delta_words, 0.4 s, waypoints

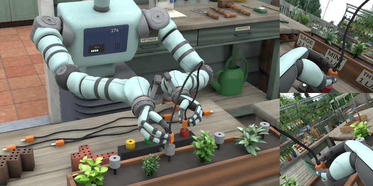R 74 531 876, 76 29 -58, -60 0 -80, 11, tips 13 26 104, 21 50 106, 5 50 105. L 148 603 1081, -35 33 -88, -92 3 38, 10, tips 14 -27 104, 21 -50 105, 6 -49 105. Camera 684, 0 42 91, 100 -1 0

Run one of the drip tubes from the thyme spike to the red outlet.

R right 2 down 6 close 11t507541473i495477487m499479486 L left 1 down 6 near 1 close 10t503467483i497516493m499516491
